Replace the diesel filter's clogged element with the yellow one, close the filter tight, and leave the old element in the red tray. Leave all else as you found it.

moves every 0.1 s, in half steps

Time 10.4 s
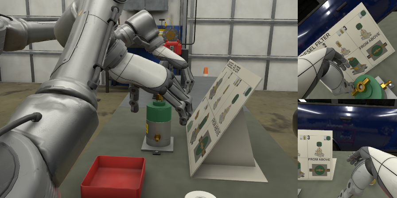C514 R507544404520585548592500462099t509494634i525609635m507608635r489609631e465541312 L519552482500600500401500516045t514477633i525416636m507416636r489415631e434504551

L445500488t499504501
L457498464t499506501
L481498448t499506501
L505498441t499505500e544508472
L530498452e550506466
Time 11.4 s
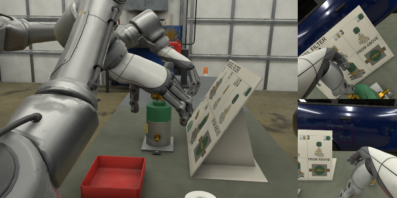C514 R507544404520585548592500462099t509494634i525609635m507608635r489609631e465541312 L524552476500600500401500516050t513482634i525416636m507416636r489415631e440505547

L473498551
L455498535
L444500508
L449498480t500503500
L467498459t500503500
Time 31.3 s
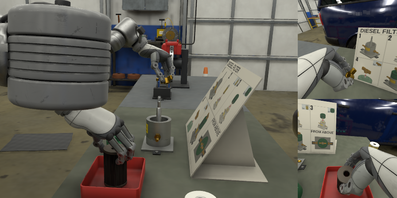C514 R482573414520589540589500454052t513515634i525582636m507584635r489575631e477510328 L518548523526588460416500446012t516466634i525437635m506439635r489444631e400498565

Rt500499500i500501500m500501500r500502500 Lt495476491
Rt499496500i500505500m500505500r500505500 Lt495476491
Rt499493500i499510500m500508500r500511500 Lt495476491
Rt499491500i499511500m500510500r500515500 Lt495476491i496516493
Rt499491500i500511500m500511500r500516500 Lt495476491
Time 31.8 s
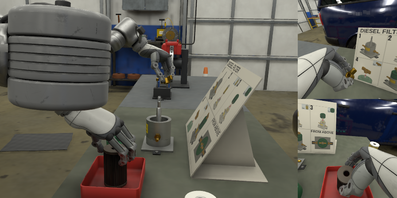C514 R482573414520589540589500454066t512509634i525592636m507592635r489586632e477510328 L518548523526588460416500446012t516466634i525437635m506439635r489444631e400498565

Rt499492500i500509500m500510500r500515500 Lt495476491
Rm500506500 Lt495476491
Lt495476491
Lt495476491
Lt495476491
Lt495476491
Lt495476492i498516494
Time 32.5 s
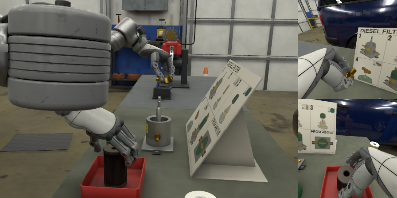C514 R482573414520589540589500454083t511501634i525600636m507601635r489601632e477510328 L518548523526588460416500446012t516466634i524437635m506439635r489444631e400498565

Lt495476492
R498490496 Lt495476491
R496474492 Lt495476491
R494454485 Lt495476491
R494432474 Lt494476491
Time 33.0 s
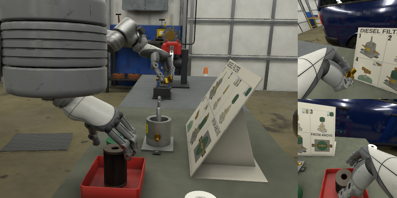C514 R481566412520589540589500454083t511501634i525600636m507601635r489601632e476506326 L518548523526588460416500446012t516466634i524437636m506439635r489444631e400498565

R508430457500506500500 Lt494476491
R531454435500514500500 Lt494476491
R550480419500522500500 Lt494476491
R559492411500524500500 Lt494476491
R562496411500522500500 Lt494476491
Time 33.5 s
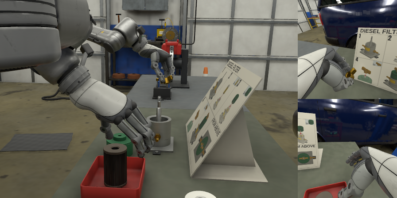C514 R492558394526589536581500441083t511501634i525600636m507601635r489601632e468498309 L518548523526588460416500446012t516466634i524436636m506439635r489444631e400498565

R561498413500522500500 Lt494476491
R561498413498524499500 Lt494476491
R561496413498524499500 Lt494476491
R559498414498522499500 Lt493476491
R559498414501522498500 Lt493476491
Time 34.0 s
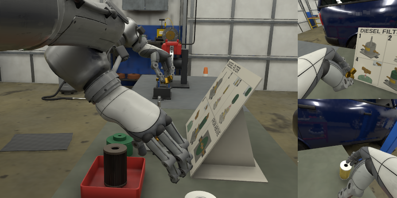C514 R509558371533590530567500426083t511501634i525600636m507601635r489601632e458497294 L518548523526588460416500446012t516466634i524436636m506439635r489444631e400498565

R553498425501520498500 Lt493476491
R539498441498516499500 Lt493476491
R524498463498510499500 Lt493476491
R510498482 Lt493476491
R502498494 Lt493476491
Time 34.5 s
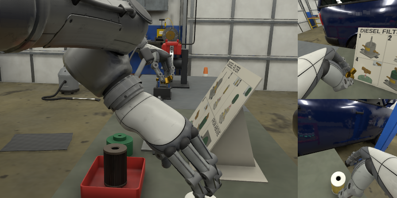C514 R517558360536589527560500420083t511501634i525600636m507601635r489601632e453496288 L518548523526588460416500446012t516466634i524436636m506439635r489444631e400498565

Lt493476491
Lt493476491
Lt493476491
R498500499t500501500m500499500r500499500 Lt492476491
R504516501500502500500t501504500i500497500m500495500r500496500 Lt492476491
R513536503 Lt492477491
R520552507500502500500t501505500i500497500m500495500r500496500 Lt492477491
R522558511t501505500i500497500m500495500r500495500 Lt492476491
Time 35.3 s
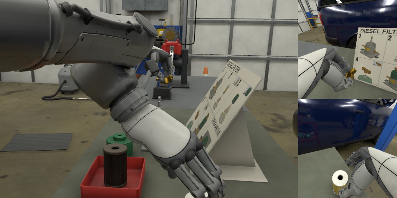C514 R519563361536590526559500419076t511505634i525598636m507597635r489598632e456501291 L518548523526588460416500446012t516466634i524437636m506439635r489444631e400498565

R519554511i500497500m500495500 Lt492476492m500507497
R515542510t501504500i500496500m500495500r500495500 Lt492476492
R508522506t501504500i500496500m500495500r500495500 Lt492476491
Rt501504500i500496500m500495500r500495500 Lt492476491
Rt501504500i500496500m500495500r500495500 Lt492476491
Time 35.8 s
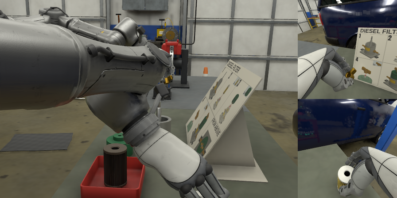C514 R524574363536590526558500419064t512511634i525593636m507589635r489590632e459506294 L518548523526588460416500446013t516466634i524437636m506439636r489444631e400498565

Rt501504500i500496500m500495500r500495500 Lt492476491
Rt501504500i500496500m500495500r500495500 Lt492476491
Rt501504500i500495500m500495500r500495500 Lt492477491
Rt501504501i500495500m500499500r500495500 Lt492477491
Rt500499500i500495499r500495500 Lt492477491
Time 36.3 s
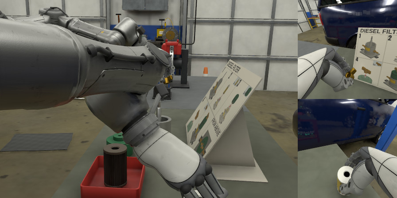C514 R524574363536590526558500419054t513515634i525586636m507584636r489583632e459506294 L518548523526588460416500446013t516466634i524437636m506439636r489444631e400498565

Ri500495500r500495500 Lt492477491
Ri500495500r500495500 Lt492477492
Rr500494500 Lt492477492
Rt500506500i500499500m500498500r500500499 Lt492477492
Rt501515499i500495499m500496499r500502500 Lt492477492
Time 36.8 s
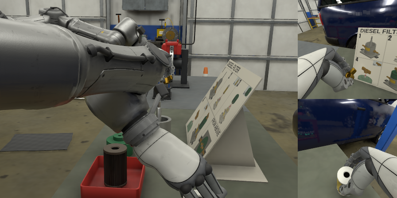C514 R524574363536590526558500419052t513514634i525581636m507583636r489575631e459506294 L518548523526588460416500446013t516466634i524437636m506439636r489444631e400498565

Rt502523497i499491498m500494498 Lt492476492
Rt502523496i499488497m500493498 Lt492476492
Rt502523496i499486497m499491498r500499500 Lt492476492
Rt501522496r500498500 Lt492476491
Rt501522496 Lt492476491
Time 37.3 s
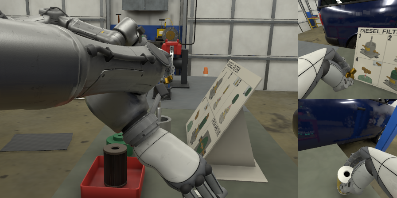C514 R524574363536590526558500419048t513517634i525581635m506583635r489577631e459506294 L518548523526588460416500446013t516466634i524437636m506439636r489444631e400498565

Rt501522496m500491498 Lt492476491
Rt501522496r500496499 Lt492476491
R498480499t501522496 Lt492476491
R498454499t501522496e497472497 Lt492476491i499516493
R497424497t501523496e494454498 Lt492476491
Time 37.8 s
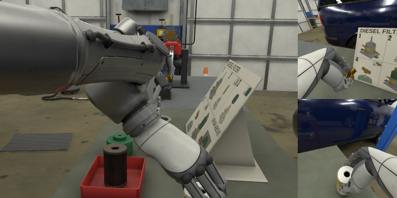C514 R524568363536589526559500419048t513517634i525580635m506583635r489575631e458504294 L518548523526588460416500446012t516466634i525437635m506439636r489444631e400498565

R497400497t501523496 Lt492477491
R497390503t501523496 Lt492477491i497515494
R498388512t501523496r500498500 Lt492477491
R496398533500496500500t501523496 Lt492476491
R492414559500490500500t501523496 Lt492477492
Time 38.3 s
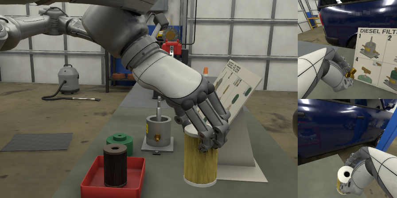C514 R523541368536589527560500420048t513517634i525580635m506583635r489575632e457490295 L518548523526588460416500446012t516466633i525437635m506439636r489444631e400498565

R487438583500484500500t501523496r500499500 Lt492477492
R487462596500482500500t501523496 Lt492477492
R485478605500480500500t501523496 Lt492476492
R485484608501480498500t501523496 Lt492476492
R485486608501480498500t500523496 Lt492476492
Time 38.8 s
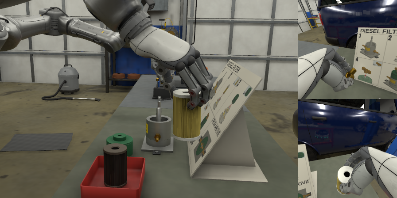C514 R520533395531590532572500431048t513517634i525580635m506583635r488575632e467485310 L518548523526588460416500446012t516466634i525437635m506439636r489444631e400498565

R486486606501480498500t500523496 Lt492476491
R485488605500480500500t500523496i498487498 Lt492476491
R483488606502480501500t500523496 L497496497498500499500t492476491
R483488606503480500500t500523496 Lt492476491
R483486606501480498500t500523495 Lt492476491
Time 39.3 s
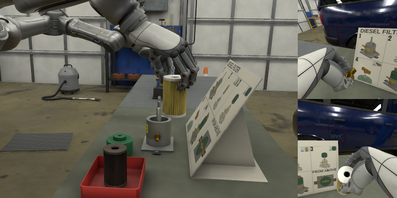C514 R516530424524590537584500445048t513517634i525580635m506582635r488575632e475484331 L518548523526587459416500446012t516466634i525437635m506439636r489444631e400498565

R485486605501480498500t500523495 Lt492477491m500508496
R486486606501480498500t500523495 Lt492477491
R485486608501480498500t500523495 Lt492477492
R485486608501480498500t500523495 Lt492476492m500507497
R483486606503482500500t500523495 Lt492476492
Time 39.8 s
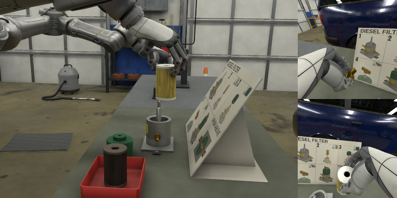C514 R513527453517590540592500461048t513517634i525580636m506583635r488575632e477483354 L518548523526587459416500446012t516466634i525437635m507439636r489444631e400498565

R485486605503482500500t499523495 Lt492476491
R486488603501480498500t499523496 Lt492476491
R487492599501480498500t499523496 Lt492476491
R490508570503486497500t499523496 Lt492476491
R493526536t499523496m501492499 Lt492476491
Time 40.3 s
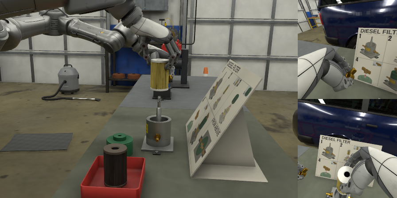C514 R510528477512590542597499475048t513517634i525580636m506582635r488575632e476483374 L517548524526587459416500446012t516466634i525437635m507439636r489444631e400498565

R497524510503498500500t499523496 Lt492476491
Rt499523495 Lt492476491
Rt499523495m500492498 Lt492477491
Rt499523496 Lt492477491
R498498499t499523496 Lt492477491
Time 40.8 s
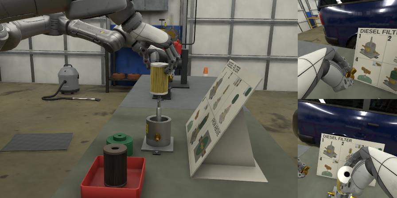C514 R510530478511590543597500475048t513517634i525580636m507582636r488575632e476485375 L517548523526587459416500446012t516466633i525437635m507439636r489444631e400498565

R500502497t499523496 Lt492476492
R501506496496500502500t499523495 Lt492477492
R501512496t499523495 Lt492477492
R498520499497500503500t499523495 Lt492476491
R498532499t498523496 Lt492476491
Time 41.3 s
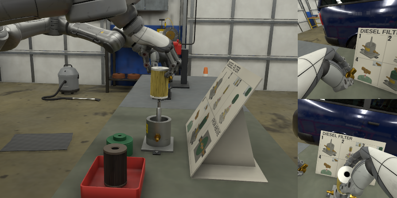C514 R510534478509591541597501475048t513517634i525580636m507582636r488575632e476487376 L518548523526587459416500446012t516466634i525437635m507439636r489444631e400498565

R498544496t498523496 Lt492476491
R498558496t498523496 Lt492476491
R497568497t498523495 Lt492476491
R497576497t498523495e506552505 Lt492476492
R497576497t498523495e505552507 Lt492477492
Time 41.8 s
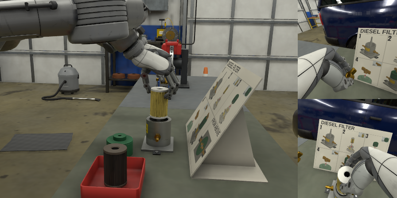C514 R510549478509591541597501475048t513517634i525580636m507582636r488575632e477496377 L518548523526587459416500446012t516466634i525437635m507439636r489444631e400498565

R497572497t498523496e502546507 Lt492477492m500508496
R497566497t498523496r501498499e502546510 Lt492476491
R498550499t498523496 Lt492476491i498515494
R498534499t498523495 Lt492476491
R497520497t498523495 L497500497t492476491
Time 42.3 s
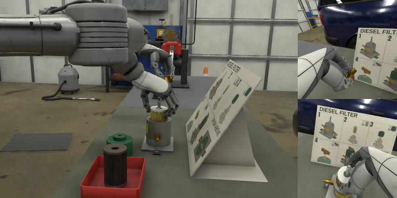C514 R510566478509591541597501475048t513517634i525580636m507582636r489575631e478505378 L518548523526587459416500446012t516466634i525437635m508439636r489444631e400497565

Rt498523495 Lt492476491
Rt498523495 Lt492476491
Rt498523495 Lt492477491
Rt498520497i499489498m500493499 Lt492477491
Rt499508499i499496499m500497499r500499500 Lt492477491
Rt500499500i500501500m500501500r500501500 Lt492477492
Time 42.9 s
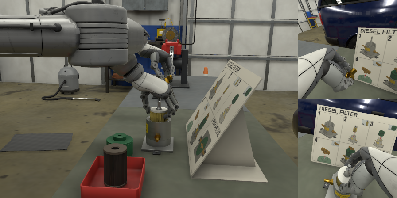C514 R510566478510591541597501475049t513516634i525580635m507582636r489575631e478506378 L518548523526587459416500446012t516466633i525437635m508439636r489444631e400497565

Lt492477492
Ri500501500m500501500 Lt492477492
Rt500500499i500501500m500501500r500502500 Lt492477492
Rt500499500i500502500m500503500r500503500 Lt493476492
Rt499495500i500507500m500506500r500507500 Lt493476492
Rt499493500i500510500m500508500r500513500 Lt493476491
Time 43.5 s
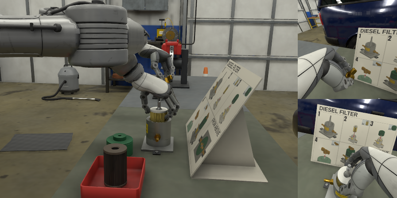C514 R510566478509591541597501475059t512512634i525586636m507588636r489581631e478506378 L518548523526587459416500446012t516466634i525437635m508439636r489444631e400497565

Rt499491500i500512500m500510500r500516500 Lt493476491
Rt498491500i500512500m500510500r500517500 Lt493476491
Rt498490500i500511500m499511500r500514500 Lt493477491
Rt498490500i500511500m499511500r500512500 Lt493477492
Rt498490500i500508501m500511500r500511500 Lt493477492
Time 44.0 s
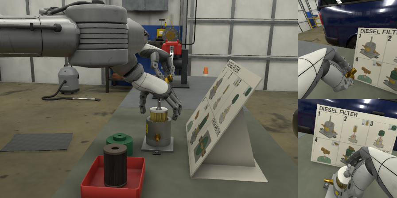C514 R510566478509591541597501475088t510498634i525603636m506602636r489603631e478506378 L518548523526587459416500446012t516466633i525437635m508439636r489444631e400497565

Rt499492499i500510499m500510499r500509500 Lt493477492
Rt499495499r500507500 Lt493477492
Rm500504500 Lt493476492
Lt493476492
Lt493476492
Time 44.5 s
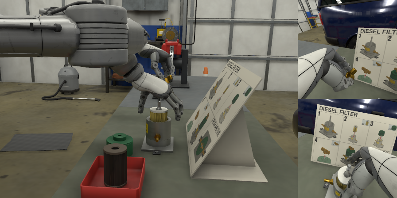C514 R510566478509591541597501475104t509490633i525610636m507613635r489613632e478506378 L518548523526587459416500446012t516466634i525437635m508439636r489444631e400497565

Lt493476491m499508496
Lt493476491
Lt493476491
Lt493477492
Lt493477492
Lt493477492
R497488495 Lt493477492
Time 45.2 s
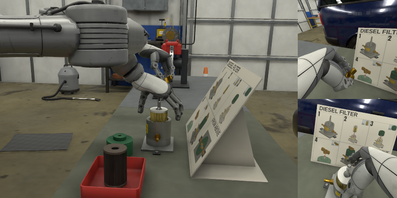C514 R510566478509591541597501475104t509490633i525610636m507613636r489613632e478506378 L518548523526587459416500446012t516466634i525437635m507439636r489444631e400497565

R496476492 Lt493477492
R498458487 Lt493477492
R494444485 Lt493477492
R482442475 Lt494477492
R468450463501498498500 Lt494477492
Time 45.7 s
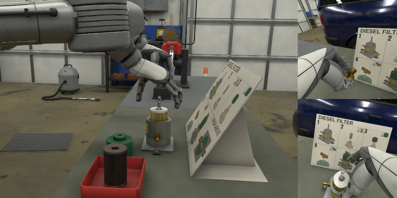C514 R508554474510591541597501475104t509490633i525610636m507613636r489613632e478499374 L518548523526587459416500446012t516466634i525437635m507439635r489444631e400497565

R455482454504498498500 Lt494477492
R445516451506498500500 Lt494477492
R439540454506498500500 Lt494477492
R439546454506496500500 Lt494477492
R437548454506496500500 Lt494477492
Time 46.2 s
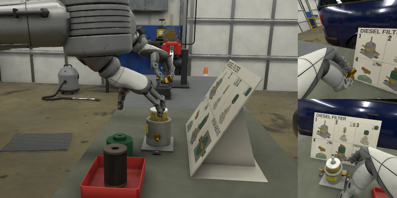C514 R494560462510588546598500478104t509490633i525610636m507613636r489613632e480500362 L518548523526587459416500446012t516466634i525437635m507439635r489444631e400497565

R438546453506498500500 Lt494477492
R441544455504498498500 Lt494477492
R445540459504498498500 Lt494477492
R455532467503498500500 Lt494477492
R467522477503498500500 Lt494477492
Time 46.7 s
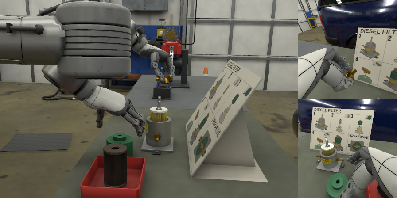C514 R480570453511586550598500480104t509490633i525610636m507613636r489613632e481507356 L518548523526587459416500446012t516466634i525437635m507439635r489444631e400497565

R482512487 Lt494477492
Lt494477492
Lt494477492
Lt494477492
Rt501504501i500501500m500499500r500499500 Lt494477492
R498512506t501508501i500498500m500495500r500496500 Lt494477492
